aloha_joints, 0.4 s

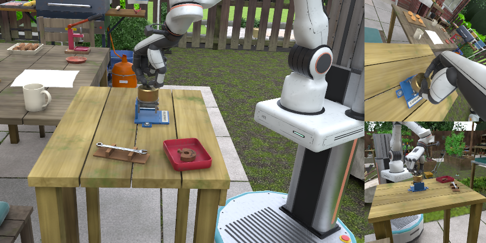R joints 5 14 104 -62 71 78, 600 -176 106, -1 0 -100, 14 -99 0, 3, tips 25 49 155, 26 85 157, 9 62 105, -14 57 94, -30 56 84. Torso joints 454. Base. Camera 1138 784 477, -53 -75 -40, -83 55 6
[0.094, 0.250, 1.813, -1.083, 1.244, 1.360, 0.02, 0.025, 0.049, 0.155, 0.026, 0.085, 0.157, 0.009, 0.062, 0.105, -0.014, 0.057, 0.094, -0.030, 0.056, 0.084, 0.454, 0.000, 0.000, 0.000]

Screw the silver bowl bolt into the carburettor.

[0.225, 0.085, 2.021, -0.814, 0.655, 0.868, 0.02, 0.025, 0.049, 0.154, 0.026, 0.084, 0.157, 0.009, 0.062, 0.105, -0.014, 0.057, 0.094, -0.030, 0.056, 0.084, 0.454, 0.000, 0.000, 0.000]
